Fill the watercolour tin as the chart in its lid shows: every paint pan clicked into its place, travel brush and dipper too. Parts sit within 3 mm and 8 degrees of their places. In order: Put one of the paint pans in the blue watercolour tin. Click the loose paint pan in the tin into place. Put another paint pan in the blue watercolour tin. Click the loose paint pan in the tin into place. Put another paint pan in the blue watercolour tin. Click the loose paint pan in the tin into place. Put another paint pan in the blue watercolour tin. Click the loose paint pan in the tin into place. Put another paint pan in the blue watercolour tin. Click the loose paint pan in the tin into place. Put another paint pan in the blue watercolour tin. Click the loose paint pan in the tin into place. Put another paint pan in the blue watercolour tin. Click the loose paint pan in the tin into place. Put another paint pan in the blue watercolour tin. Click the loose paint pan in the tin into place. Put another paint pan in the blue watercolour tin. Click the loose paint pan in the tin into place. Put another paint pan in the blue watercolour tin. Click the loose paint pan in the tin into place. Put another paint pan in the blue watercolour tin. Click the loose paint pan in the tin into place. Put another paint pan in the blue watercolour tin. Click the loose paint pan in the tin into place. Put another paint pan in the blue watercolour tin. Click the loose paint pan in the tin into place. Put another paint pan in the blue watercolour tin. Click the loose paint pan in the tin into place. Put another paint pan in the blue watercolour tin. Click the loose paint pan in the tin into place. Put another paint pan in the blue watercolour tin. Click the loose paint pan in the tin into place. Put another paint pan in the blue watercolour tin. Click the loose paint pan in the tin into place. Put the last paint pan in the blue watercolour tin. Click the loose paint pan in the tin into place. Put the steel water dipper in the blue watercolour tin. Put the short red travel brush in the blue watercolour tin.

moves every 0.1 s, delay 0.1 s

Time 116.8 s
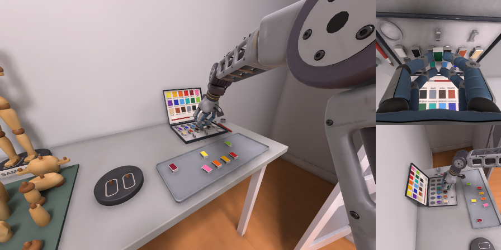C523 R518558408478591536414499449015t518485647i518516647m482510645r482490645e544492292 E518524

R507501538501503500500t500503499m500502501r500498501
R505501528501503500500i500496499
R503501517t500502499m500502500r500498500
R502500508500502500500i500496499
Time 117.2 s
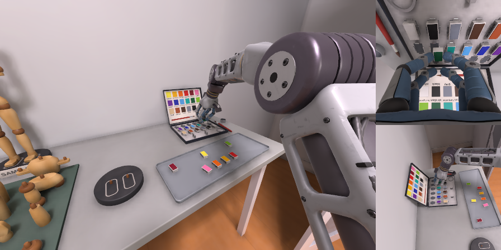C523 R520559419479591537412500452016t518485647i518516647m482512646r482489646e544501303 E518524

hold
hold
R500500499501500500500t500505498i500493497m500498499r500502499
hold
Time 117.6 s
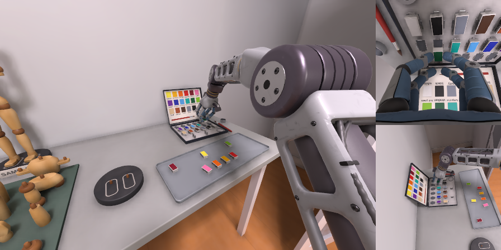C523 R521559421480591537412500453016t518484647i518516647m482513645r482488645e544501303 E518524

R500500500i500493498
R500501501
R500507500m500498500r500502500
R500513500
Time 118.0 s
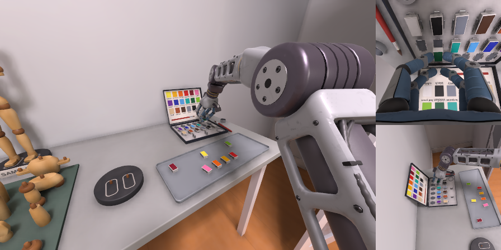C523 R521559421480590537412500453015t518485646i518516647m482511645r482489645e544501303 E518524

R500514500m500499500r500501500
R500510500t500503499i500495498
R500507500t500501500i500498500
R500504500t500499500i500501500m500501500r500499500
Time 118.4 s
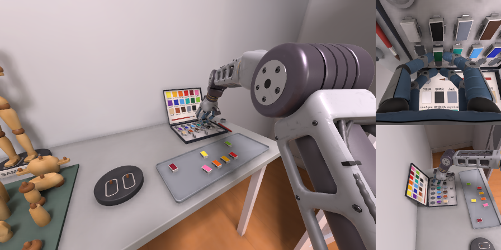C523 R521564421480590537412500453016t518485646i518516647m482510645r482491645e544501303 E518524

R500502500m500502500r500498500
Rt500499500i500501500
R500499500t500499500i500502500m500502500r500498500
R500496500t500497500i500504500m500504500r500496500
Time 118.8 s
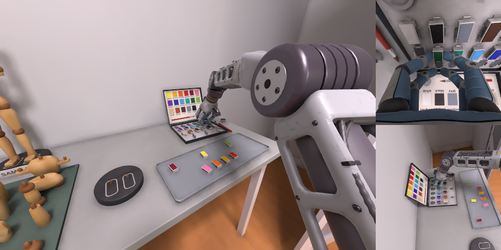C523 R521564421480590537412500453018t518483647i518517647m482511645r482489645e544501303 E518524

R500491500t500497500i500506500m500504500r500496500
R501487501499500501500i500504500m500505501r500494501
R510489505497499504500i500501499m500505501r500494501
R519497510496499507500m500505502
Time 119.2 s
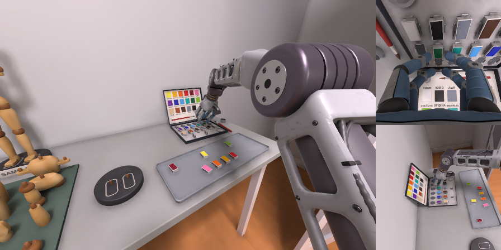C523 R522560421478591536412497453026t518480647i518522647m482517645r482483645e545502305 E518524

R516506509497500506500i500499500r500497501
R506512504r500498501
R499517501
R498521500m500501500
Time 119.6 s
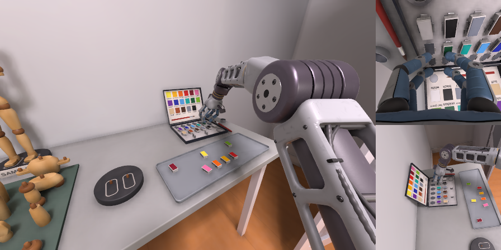C523 R526562423473590534412491453025t518480647i518520646m482520647r482480646e548505308 E518524

R499522501
R500520501
Ri500503505
hold
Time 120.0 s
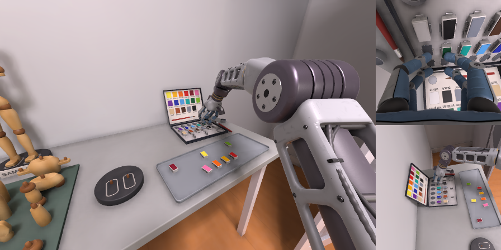C523 R525563424472590533412490453023t518480647i518519643m482520647r482480647e548506308 E518524

Ri500503506
R501512501i500504506
R501500501i500504507
R502489498i500505506
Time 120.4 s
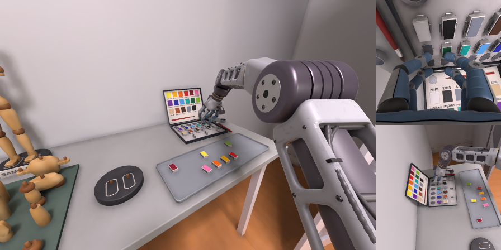C523 R525562423472590532412490453024t518480647i518519646m482520647r482480647e548506309 E518524

R502480493
R505479480i500501500
R509488465501500499500i500498497
R513496454501501498500i500497497
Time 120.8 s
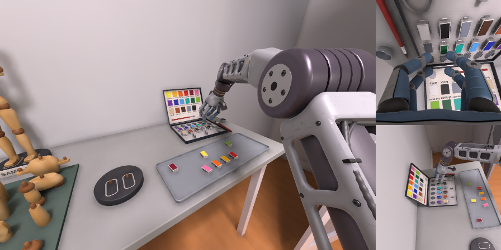C523 R528556413473590534412492453026t518480647i518522648m482520647r482480647e549498300 E518524

R513500450501501498500
R513502449501501498500
R513503449501501498500i500500499
R514503450500501498500
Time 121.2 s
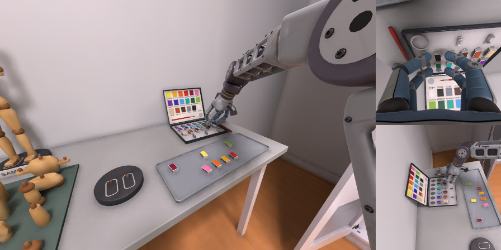C523 R533557396476590536411495454025t518480647i518520647m482520647r482480647e551484280 E518524

R514503450500502498500
R513503452500502498500
R511502456500501497500
R509502465500501497500
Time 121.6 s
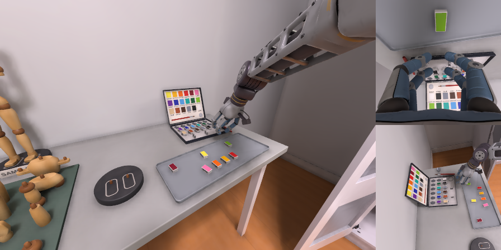C523 R539558376479590537410498456025t518480647i518520646m482520647r482480647e552476262 E518524

R507501474
R504501483500501499500
hold
hold
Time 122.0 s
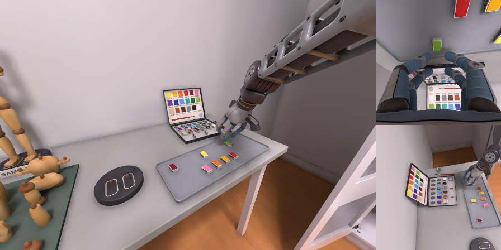C523 R541558369481590538410500457025t518480647i518520646m482520647r482480647e552474254 E518524

R500501500
hold
R500502500
R501508501
R501516501500501500500
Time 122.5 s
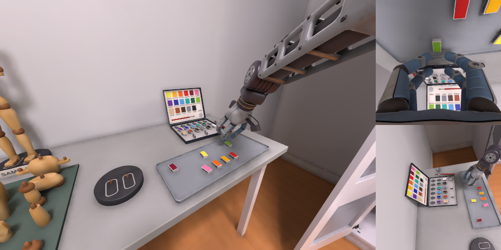C523 R541559369481591538410500457025t518480647i518520646m482520647r482480647e552474255 E518524

R501518501
R501515501t500502500i500499500m500498500r500502500
R501510500t500505500i500496500m500495500r500505500
R500506500m500495500
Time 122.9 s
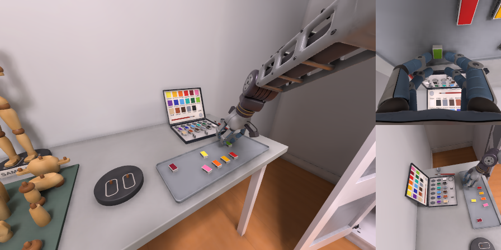C523 R541565369482591538409500458024t518481647i518520646m482520647r482481647e552475257 E518524

R500503500i500496500m500496500
Rt500506498i500493498m500492497r500507497
Rt501513495i500483494m500483493r500517493
Rt501517492i500476489m500478489r500522489
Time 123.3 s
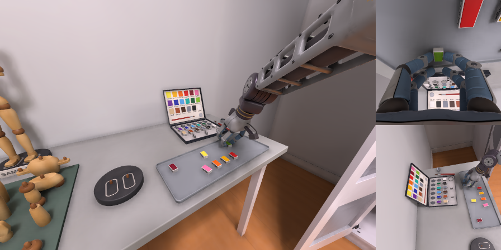C523 R541566369482591538409500458015t518486646i518516646m482509644r482490644e552475257 E518524

Rt500514494i500479491m500485493r500515493
R500497500t500511496i500483494m500492497r500507497
R499488500t500509497i500486495m500495499r500505499
R498479507t500507498i500489497m500498500r500502500
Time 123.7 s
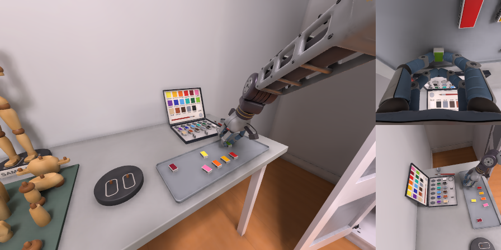C523 R541565369482591538409500458014t518486646i518516646m482506643r482494643e552475256 E518524

R496473518500499500500t500504499i500495499m500503502r500497502
R495479527t500503499i500496499m500504501r500496501
R494489530500499500500r500497501
R494499531
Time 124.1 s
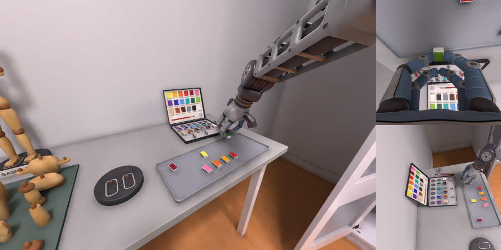C523 R540556377482591538410499457016t518485647i518517647m482509645r482491644e552476263 E518524

R494502530500499500500t500503499i500496499m500502501r500498501
R494502530t500502499m500502501r500498501
R494502530i501497499m500502501r500498501
R494502530501499500500r500498500
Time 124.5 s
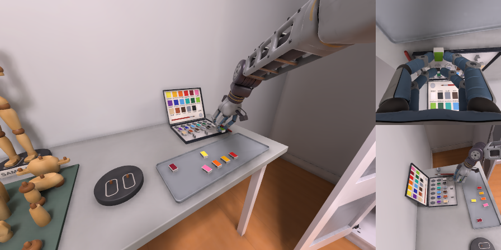C523 R537557390481591537410499456016t518485647i518517647m482511646r482489645e551481274 E518524

R494502530i501498499m500502500r500498500
R494501530i501498499
R494501529500499500500i501496499m500500499r500500501
R494502529t500504499i501494498m500497499r500503499
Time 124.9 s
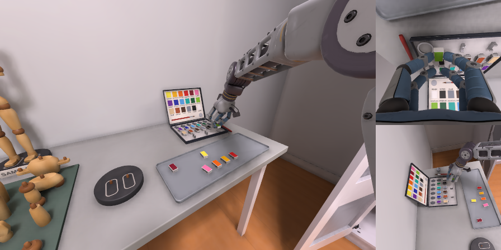C523 R534557402481591537411500455016t518485647i518517647m482513645r482487646e550487285 E518524

R494502530i501494498
R493502533i501494498
R492502539501499500500i501494498
R492503538501498500500
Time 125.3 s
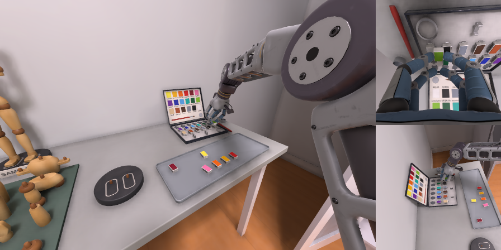C523 R531558416481591537411500454016t518485647i518517646m482510645r482490645e548496298 E518524

R494502531500498500500
R496500519t500503499i501495499m500501501r500499501
Rt500502499i501496499m500502501
R500499502i501497499m500502501r500498501
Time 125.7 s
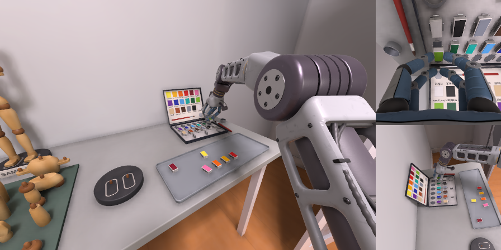C523 R529559425480591536412500452016t518485647i518517647m482511645r482489645e547505308 E518524

Ri501497499
R500500500i501497499m500502500r500498500
R500501500i501498499
R500507500500499500500i501497499
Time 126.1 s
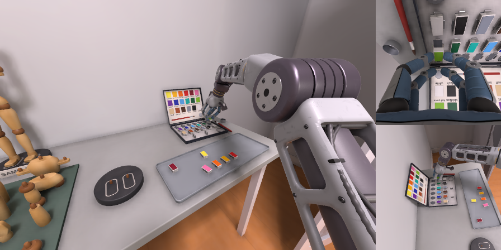C523 R529559425480591537412500453016t518485647i518517647m482512645r482488646e547505308 E518524

R501513501t500504499i501494498m500497499r500503499
R501515500500499500500i501494498
R500511500t500503500i501495499m500498500r500502500
R500507500t500501500i500499500m500501501r500499501
